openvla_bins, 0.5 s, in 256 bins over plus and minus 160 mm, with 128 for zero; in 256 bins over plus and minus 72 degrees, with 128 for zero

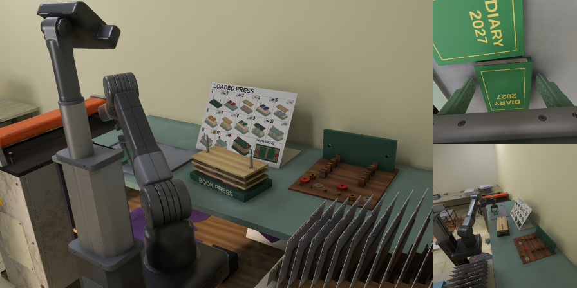R -321 60 1828, 26 94 22, 62 -34 71, 90. Base. Camera 760, -7 -92 -39

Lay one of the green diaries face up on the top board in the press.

129 129 128 128 128 128 116 128 128 128
